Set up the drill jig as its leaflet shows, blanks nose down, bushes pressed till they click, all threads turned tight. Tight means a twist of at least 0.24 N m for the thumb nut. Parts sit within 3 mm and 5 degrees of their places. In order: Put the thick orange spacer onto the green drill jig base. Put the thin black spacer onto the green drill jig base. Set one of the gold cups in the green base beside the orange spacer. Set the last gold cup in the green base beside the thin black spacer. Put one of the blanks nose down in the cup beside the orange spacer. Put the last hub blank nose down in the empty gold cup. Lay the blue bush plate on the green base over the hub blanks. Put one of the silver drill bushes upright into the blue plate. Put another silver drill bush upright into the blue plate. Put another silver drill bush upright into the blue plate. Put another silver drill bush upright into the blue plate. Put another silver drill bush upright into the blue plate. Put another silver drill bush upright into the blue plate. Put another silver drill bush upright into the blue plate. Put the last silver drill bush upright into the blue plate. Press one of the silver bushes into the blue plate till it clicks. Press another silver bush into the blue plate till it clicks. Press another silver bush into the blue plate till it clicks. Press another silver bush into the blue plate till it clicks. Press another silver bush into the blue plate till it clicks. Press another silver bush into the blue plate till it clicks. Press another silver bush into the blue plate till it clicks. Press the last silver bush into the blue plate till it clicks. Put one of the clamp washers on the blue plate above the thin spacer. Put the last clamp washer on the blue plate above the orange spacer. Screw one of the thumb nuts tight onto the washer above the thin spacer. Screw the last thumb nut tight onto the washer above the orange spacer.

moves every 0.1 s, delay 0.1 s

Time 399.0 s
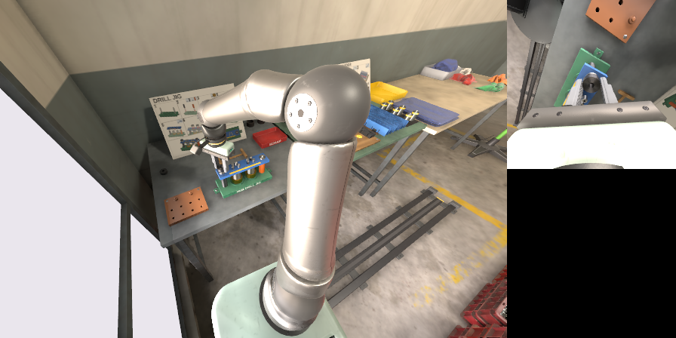C546 R470622366500600500423500563033e523529302 E478546

R499500500500555500500
R499500500500555500500
R499500501500555500500
R498500501500554500500
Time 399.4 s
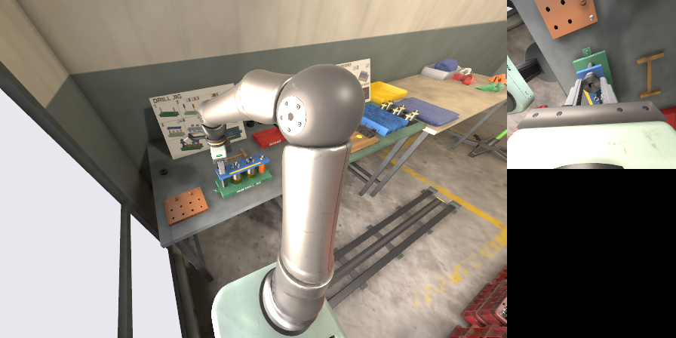C546 R470622366500600500496500600033e520528300 E478546

R498500501501554500500
R498500501501555500500
R499500502500555500500
R499500502500555500500
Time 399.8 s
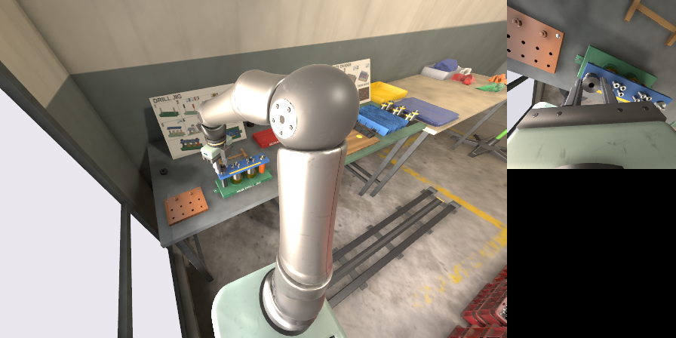C546 R470622366500600499571500570033e518528299 E478546

R499500502501555500500
R499500502501555500500
R499500502501555500500
R499500502501555499500e499501500
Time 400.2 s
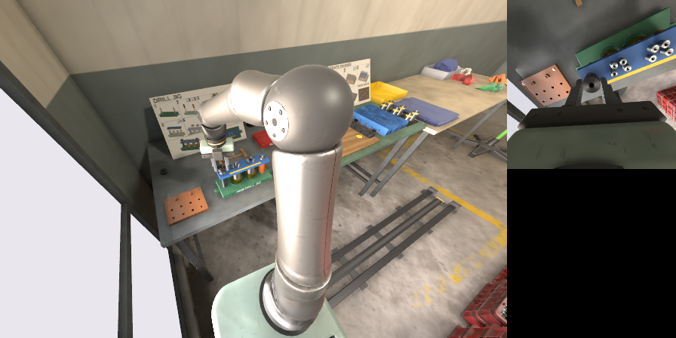C546 R470622366500600499600500494033e516527298 E478546

R500500502501555499500
R500500502501555500500
R500500502501555500500
R500500502500554500500
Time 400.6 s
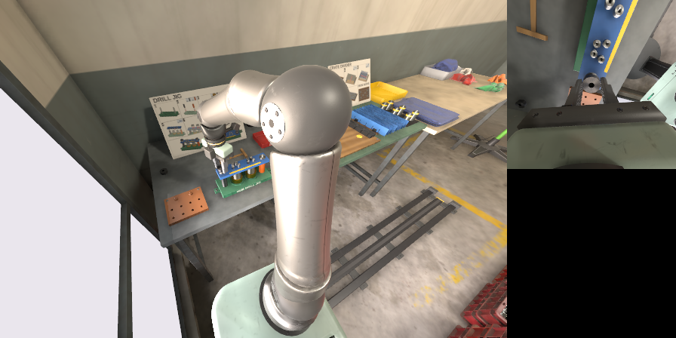C546 R470622366500600500562500421033e515527297 E478546

R500500502500555500500
R501500502501555499500
R501500501501553499500
R501500501500543500500
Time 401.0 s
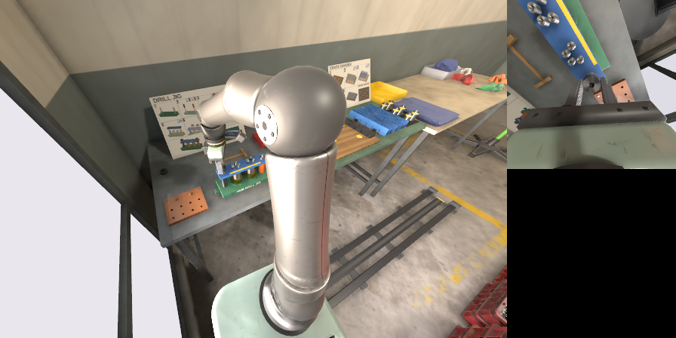C546 R470622366500600500484500401033e514527296 E478546

R501500501500531500500
R501500501500517500500
hold
hold
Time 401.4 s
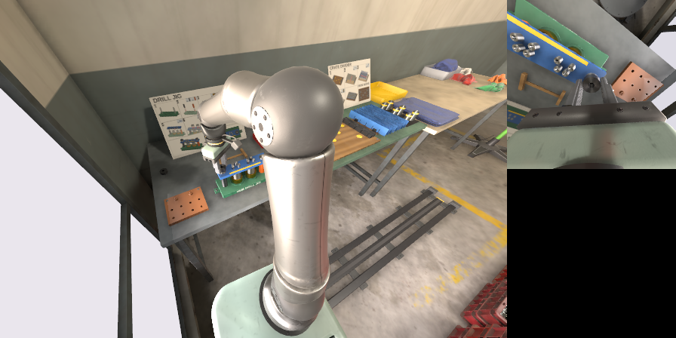C546 R470622366500600500456500410033e513527296 E478546

R501500501500500500510
hold
hold
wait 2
R500500500
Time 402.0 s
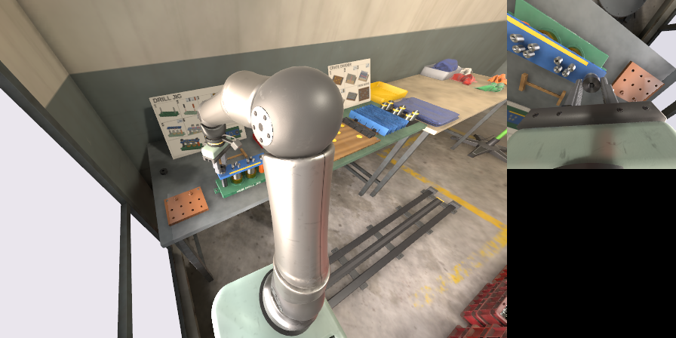C546 R470622366500600500456500410043e513527296 E478546

R500500499500497500500
R500500500500485500500
R500500500500472500500
R500500500500459500500
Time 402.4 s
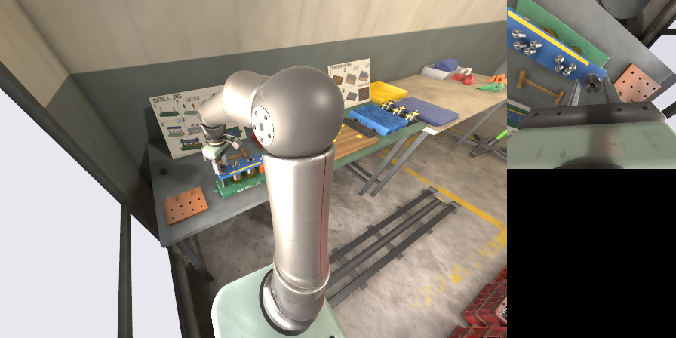C546 R470622366500600500470500405043e514527296 E478546

R500500500500449500500
R500500500500446500500
R499500500500445500500
R500500500500445500500
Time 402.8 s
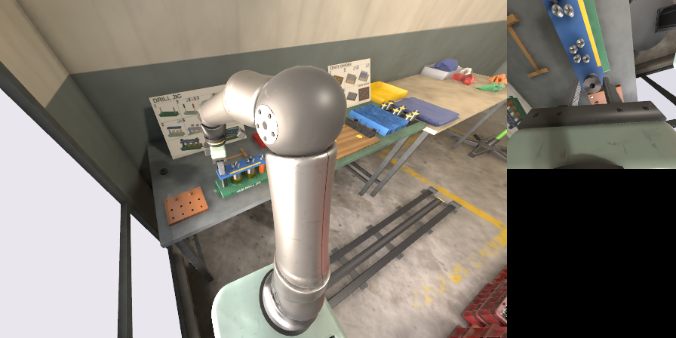C546 R470622366500600500544500410043e515527297 E478546

R500500500500445500500
R500500500500445500500
R500500500500446500500e506500505
R500500500500445500500
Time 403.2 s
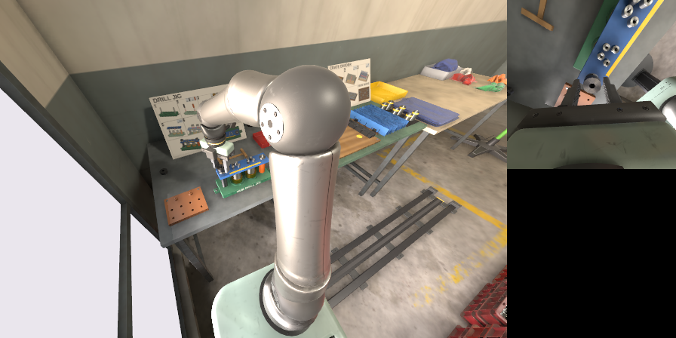C546 R470622366500600500596500473043e517527298 E478546

R501500500500445500500
R500501499499445500500
R500501500499445500500
R500500501500446500500
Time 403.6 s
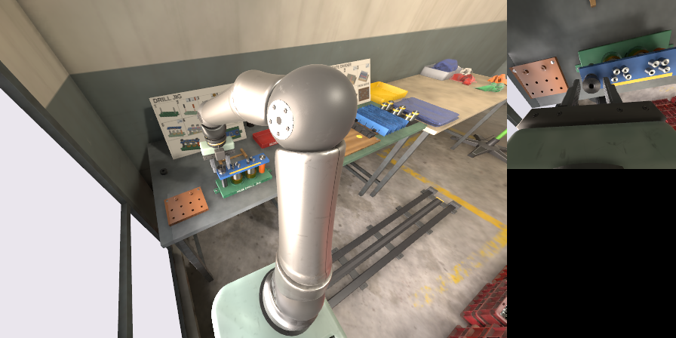C546 R470623366500600500584500554043e518528299 E478546

R500499500500446500500
R500500500500445500500
R500500500500445500500
R500500500500445500500
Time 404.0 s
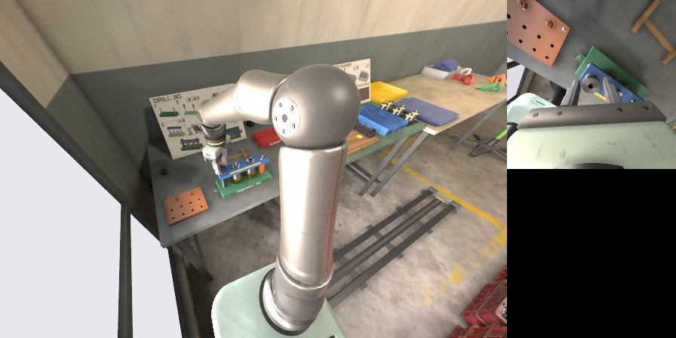C546 R470623366500600500516500599043e520528300 E478546

R500500500500445500500
R500500500500445500500e508502505
R500500500500445500500
R500500500500445500500
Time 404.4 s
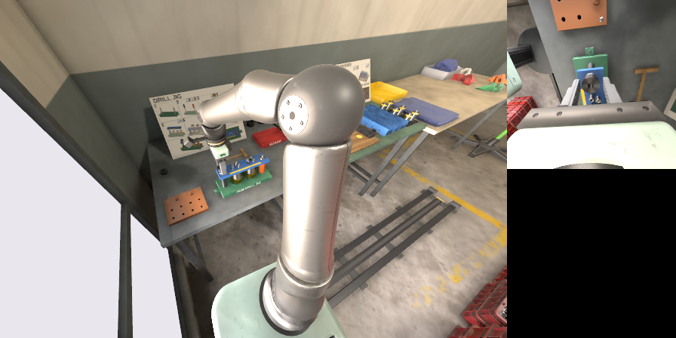C546 R470622366500600500437500578043e523529303 E478546

R499500500500445500500
R500500500500445500500
R500500500500448500500
R500500499500457500500
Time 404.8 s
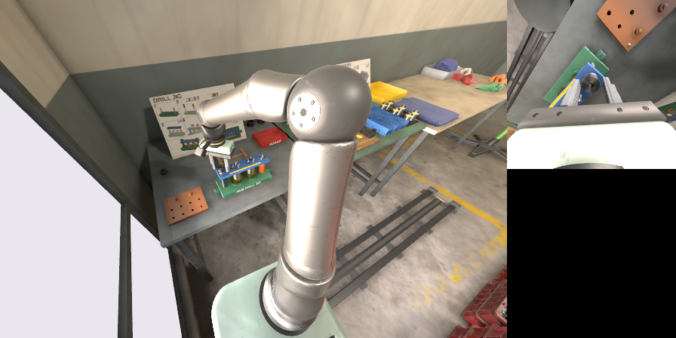C546 R470622366501600500400501506043e526529305 E478546

R500501500500469500476
R500500500499484500500
hold
R500500500500499500500
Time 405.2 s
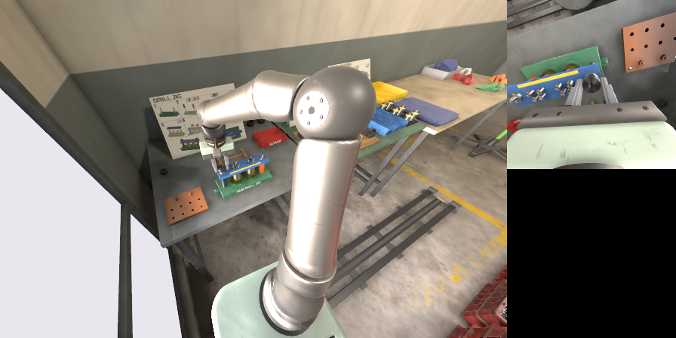C546 R470622366501600500405501467033e528530306 E478546

R500500500500502501500
R500500500500514500500
R500500500500528500500
R500500500500542500500
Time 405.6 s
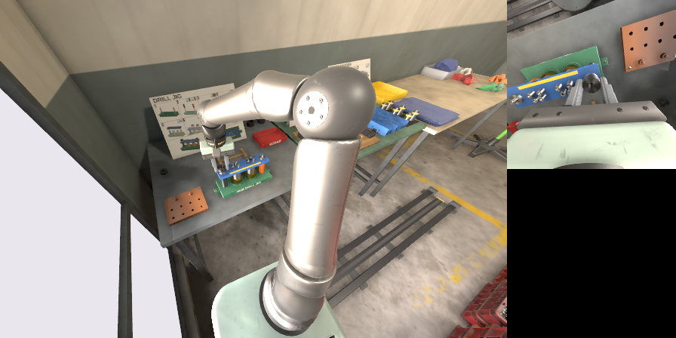C546 R470623366500600500402500482033e527529305 E478546

R500500500500551500500
R500500500501554500500
R499500500501554500500
R499500500500555500500
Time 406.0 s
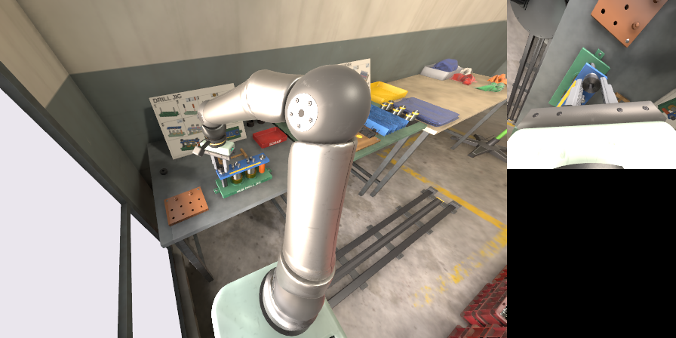C546 R470623366500600500416500555033e523528302 E478546

R499500500500555500500
R499500501500555500500
R499500501500555500500
R499500501500555500500
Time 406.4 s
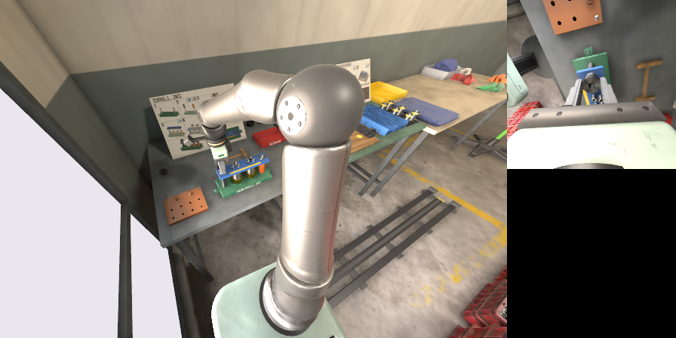C546 R470623366500600500485500599033e520528300 E478546

R499500501500554500500
R499500501500554500500
R499500501501555500500e498500500
R499500502501555500500
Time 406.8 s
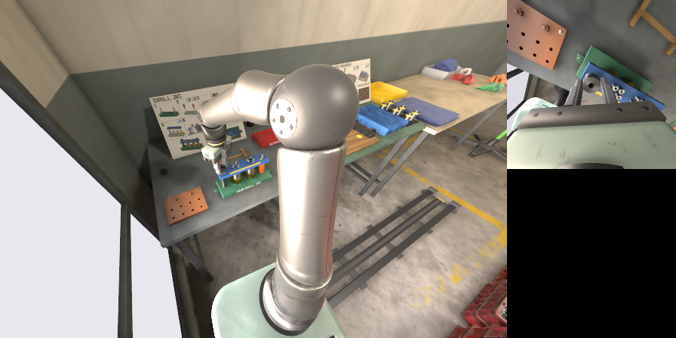C546 R470623366500600500563500577033e519528299 E478546

R499500502500555500500
R499500502500555500500
R499500502501555500500
R499500502501555500500
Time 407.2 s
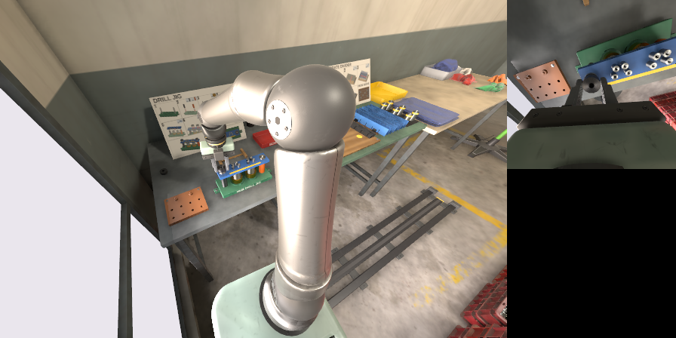C546 R470623366500600499600500505033e517528298 E478546

R500500502501555500500
R500500502501555499500
R500500502500555499500
R500500502500555500500
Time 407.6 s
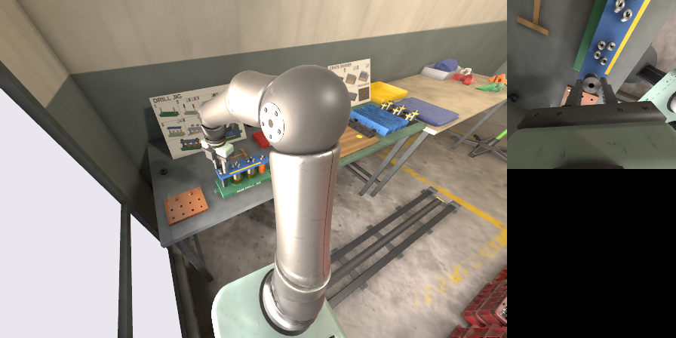C546 R470623366500600500570500428033e515527297 E478546

R500500502500555500500
R500500501500555500500
R500500501500553500500
R500500501500543499500
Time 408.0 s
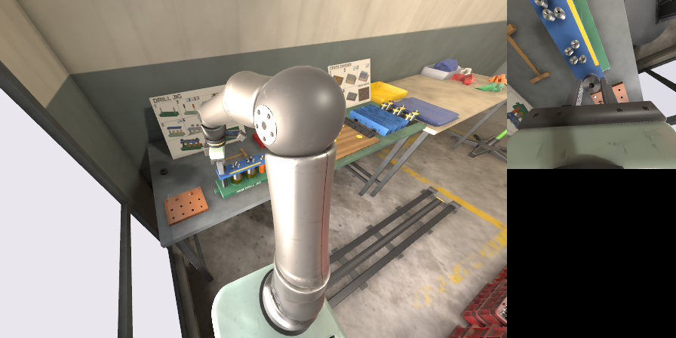C546 R470623366500600500494500400033e513527296 E478546

R500500501500531499500
R500500501500517500500
hold
hold
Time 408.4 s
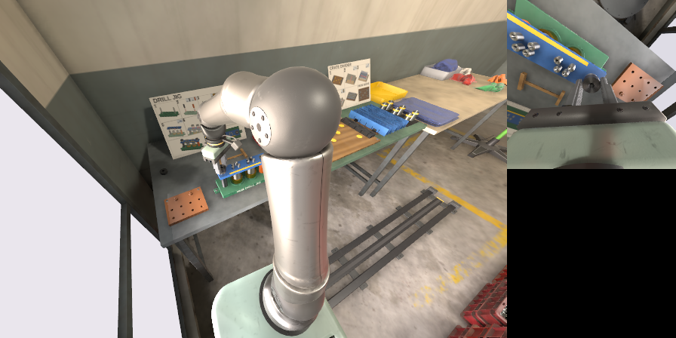C546 R470623366500600499456500410033e513527296 E478546

R500500501501499500510
hold
hold
hold
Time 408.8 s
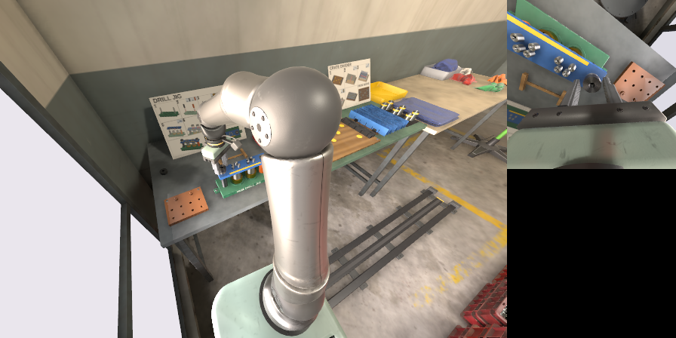C546 R470623366500600500456500410043e513527296 E478546

R500500500500498500500
R500500500500486500500
R500500500500472500500
R500500499499459500500
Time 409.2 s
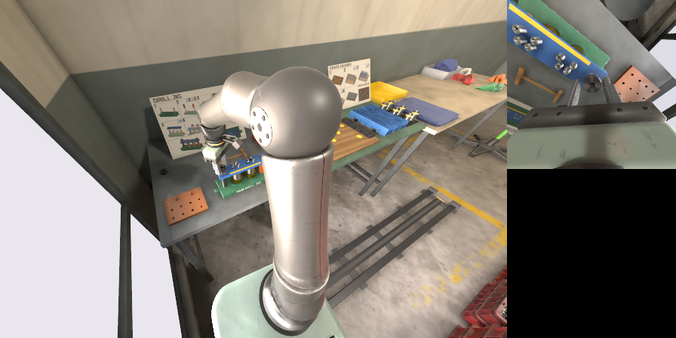C546 R470623366500600500477500403043e513527296 E478546

R501500500499450500500
R500500500500446500500
R500500500500445500500
R500500500500445500500e507501504
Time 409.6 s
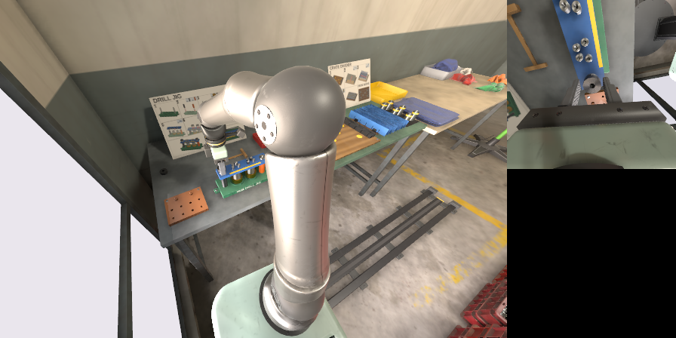C546 R470623366500600500554500416043e514527297 E478546

R500500500500445500500
R500500500500445500500
R500500500499445500500
R501500500499445500500
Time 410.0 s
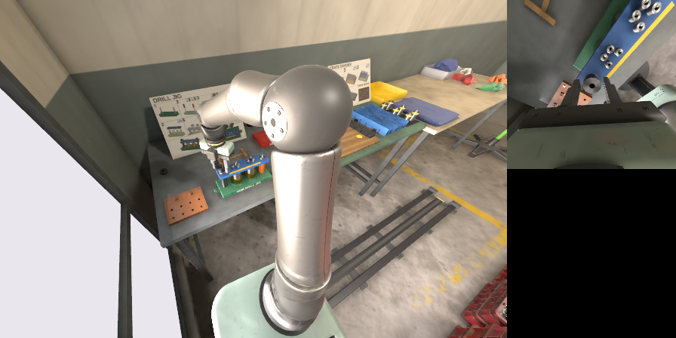C546 R470623366500600500599500484043e517528298 E478546

R500500500500446500500
R499500500500446500500
R500500500500445500500
R500500500500445500500
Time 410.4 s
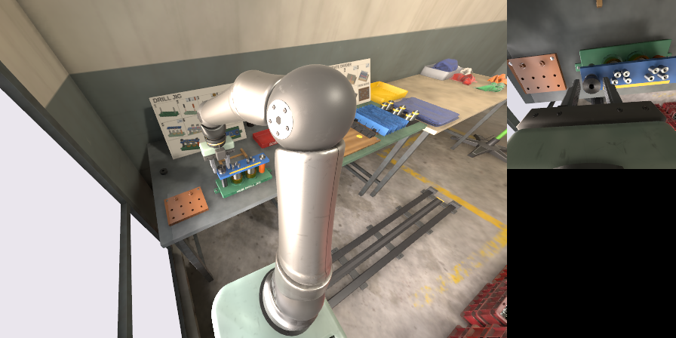C546 R470623366500600500578500562043e518528299 E478546

R500500500500445500500
R500500500500445500500
R500500500500445500500
R500500500500445500500
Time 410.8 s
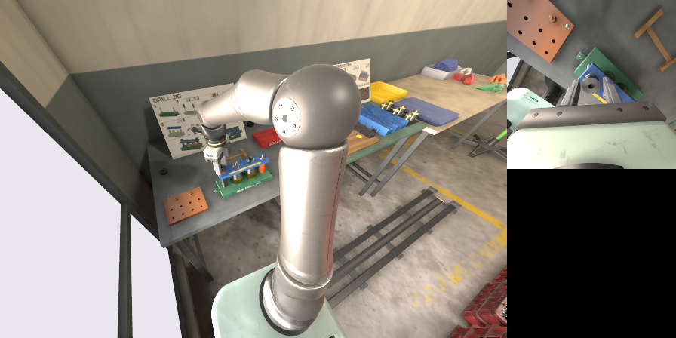C546 R470623366500600500506500600043e520528300 E478546

R500500500500445500500e508501506
R500500500500445500500
R501500500500446500500
R500500500500446500500
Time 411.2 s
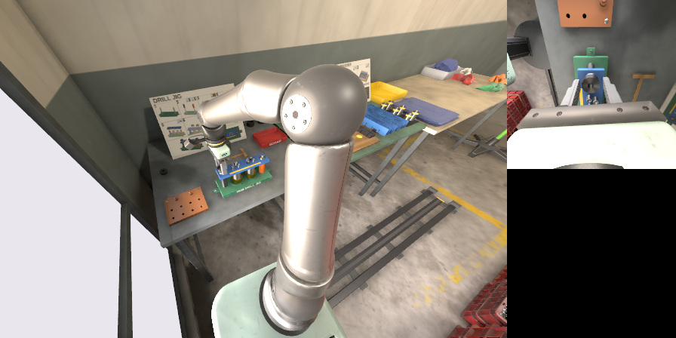C546 R470623366500600500430500571043e523529302 E478546

R500500500500445500500
R500501500500445500500
R500500500500447500500
R500500500500457500500
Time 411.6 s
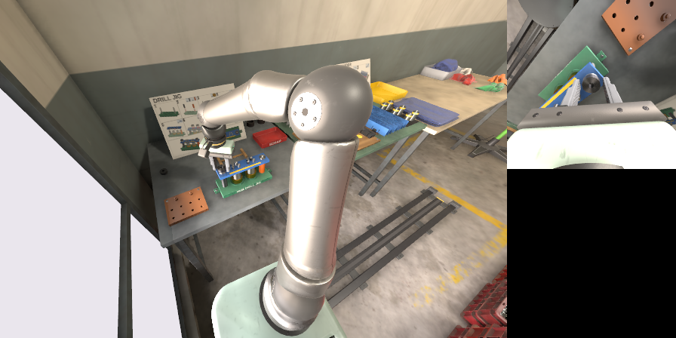C546 R470623366500600500400500496043e526529305 E478546

R500500500500469500476
R500500500500483500500
hold
hold
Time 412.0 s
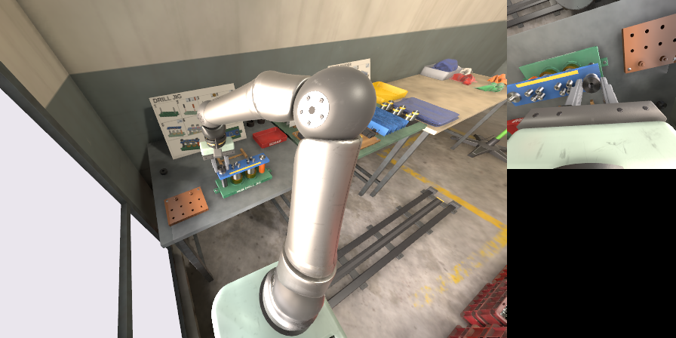C546 R470623366500600500406500467033e528530306 E478546

R500500500500503500500
R500500500500514500500
R500500500500528500500
R500500500500542500500
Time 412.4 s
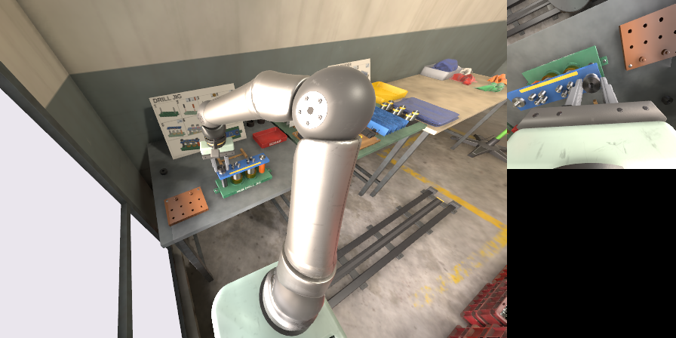C546 R470623366500600500401500488033e527529305 E478546

R500500500500551500500
R500500500500554500500
R499500500500554500500
R499500500500555500500
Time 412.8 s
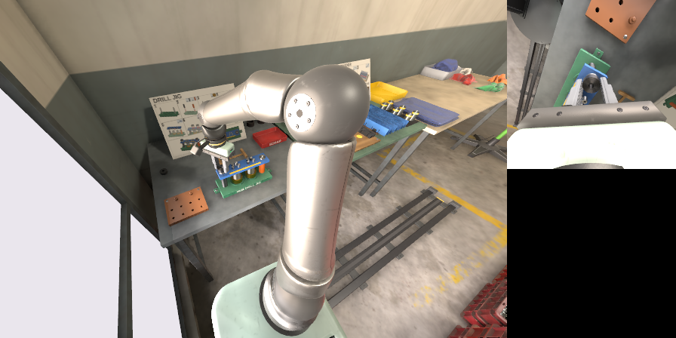C546 R470623366500600500423500563033e523529302 E478546

R499500500500555500500
R499500501500555500500
R499500501500555500500
R499500501500555499500
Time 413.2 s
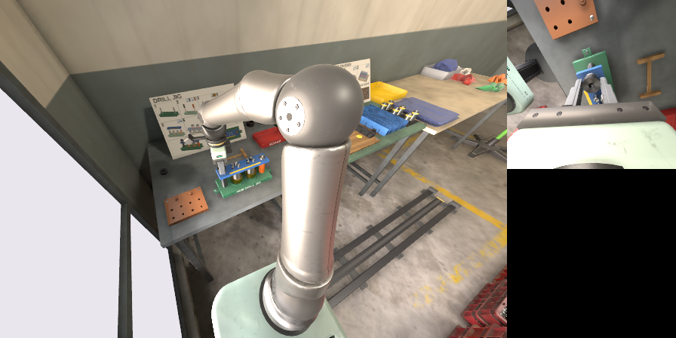C546 R470623366500600500496500600033e520528300 E478546

R499500501500555499500
R499500501501555500500
R499500501501554500500
R499500501501554500500
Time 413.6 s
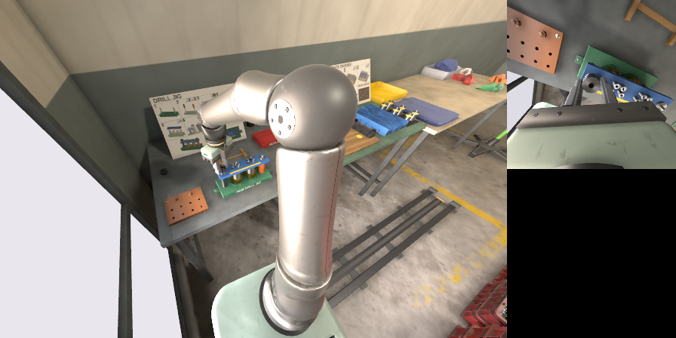C546 R470623366500600499571500570033e518528299 E478546

R499500502501555500500
R499500502501555500500e499500500
R499500502501555500500
R500500502501555499500
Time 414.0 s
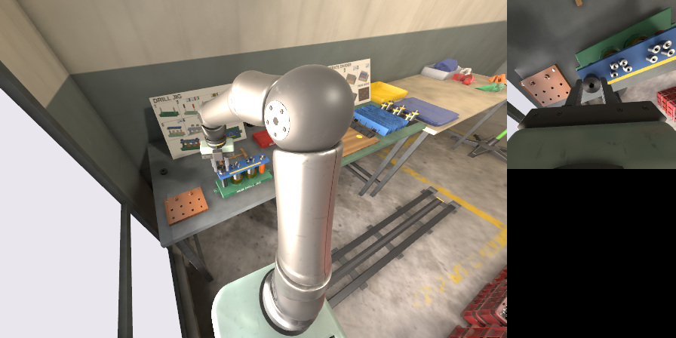C546 R470623366500600499600500494033e517528298 E478546

R500500502501555499500
R500500502500555500500
R500500502500555500500
R500500502501555499500
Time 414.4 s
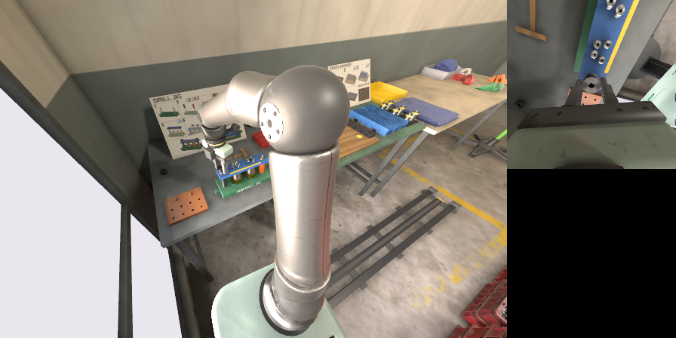C546 R470623366500600499562500422033e515527297 E478546

R500500501501555499500
R500500501500555500500
R500500501500553500500
R500500501500543500500
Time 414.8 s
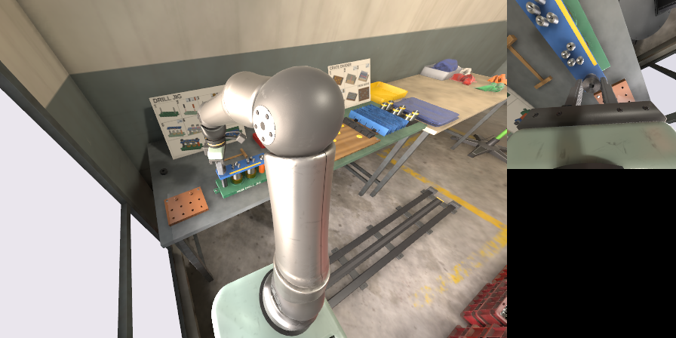C546 R470623366500600500484500401033e513527296 E478546

R500500501500531500500
R500500501500517500500
hold
hold
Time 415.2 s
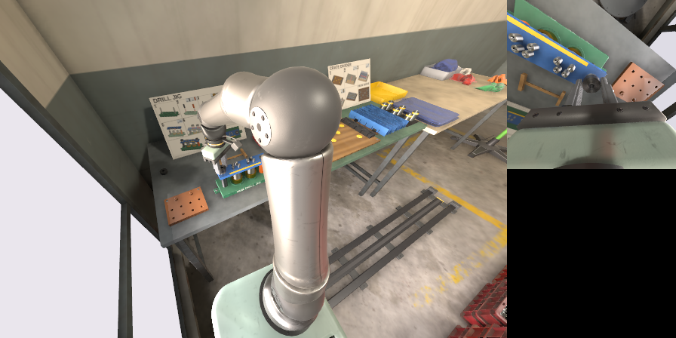C546 R470623366500600500456500410033e513527296 E478546

R500500501500499500510
hold
hold
hold
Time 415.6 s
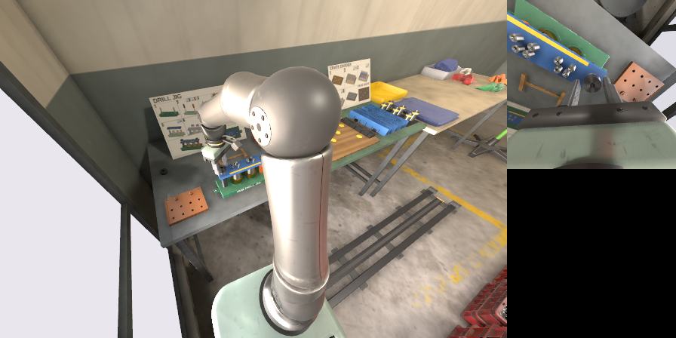C546 R470623366500600500456500410043e513527296 E478546

R500500500500498500500
R500500500500486500500
R500500500500472500500
R500500500500459500500
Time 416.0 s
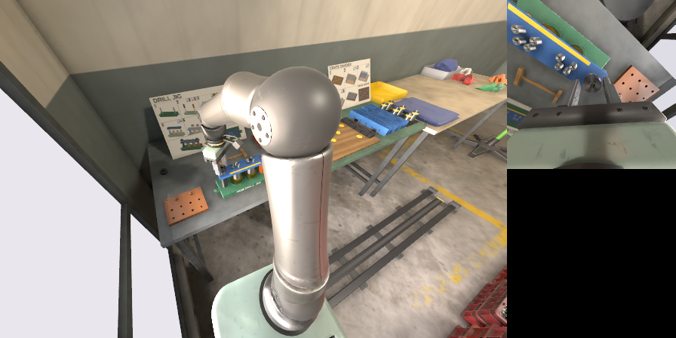C546 R470623366500600500477500403043e513527296 E478546

R500500500500450500500
R500500499500445500500
R501500500500445500500
R500500500500445500500
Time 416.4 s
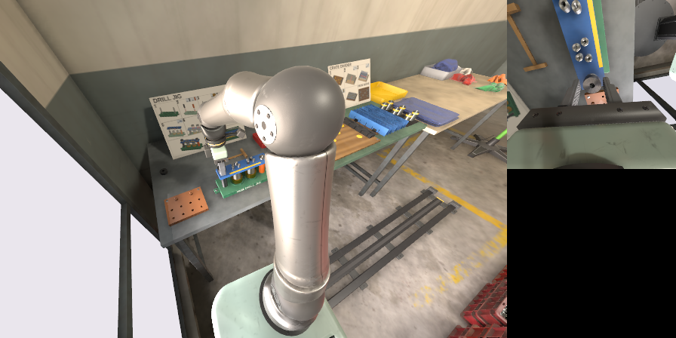C546 R470623366500600500553500415043e514527297 E478546

R500500500500445500500
R500500500500445500500e506501504
R500500500499445500500
R500500500499445500500
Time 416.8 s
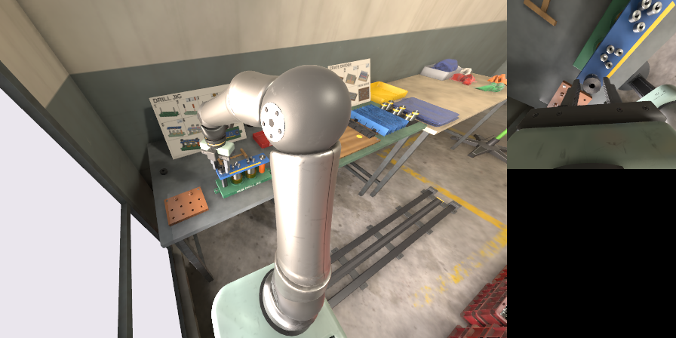C546 R470623366500600500599500483043e516528298 E478546

R500500500500445500500
R500500500500446500500
R500500500500445500500
R500500500500445500500
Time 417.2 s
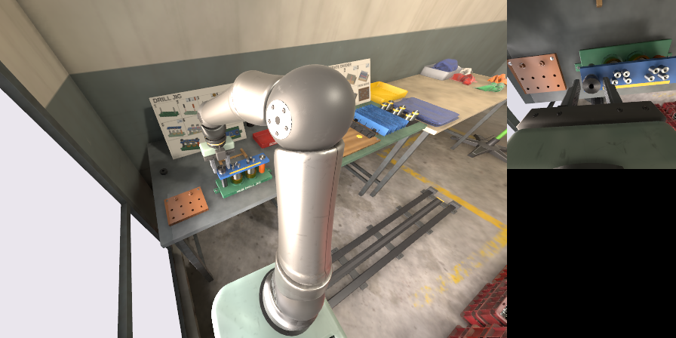C546 R470623366500600500578500562043e518528299 E478546

R500500500500445500500
R500501500500445500500
R500500500500446500500
R500500500500446500500e508501505
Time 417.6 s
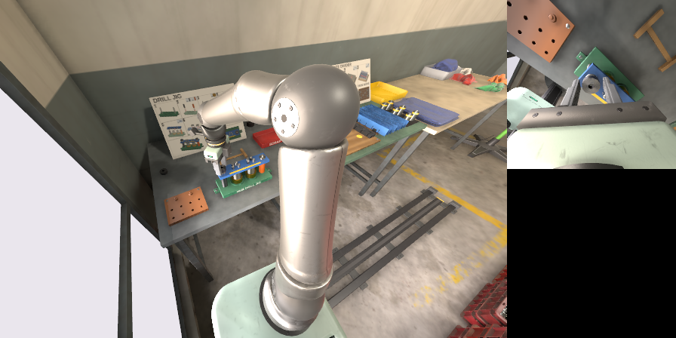C546 R470623366500600500506500600043e520528300 E478546

R500500500500445500500
R501500500500445500500
R500500500500445500500
R500500500500445500500
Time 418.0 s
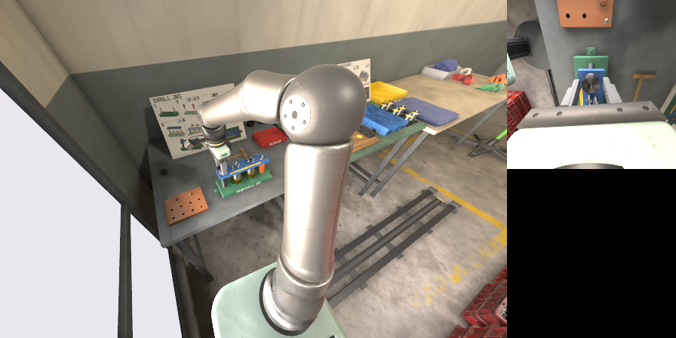C546 R470623366500600500430500571043e523529302 E478546

R500500500500445500500
R500500500500445500500
R500500500500447500500
R500500500500457500500
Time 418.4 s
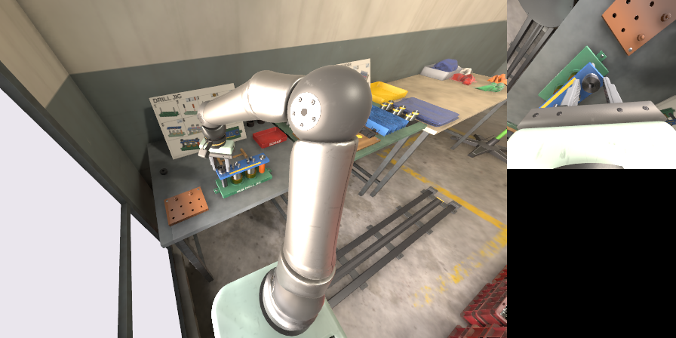C546 R470623366500600500400500496043e526529305 E478546

R500500500500470500476
R500500500500484500500
R500500500500495500500
hold
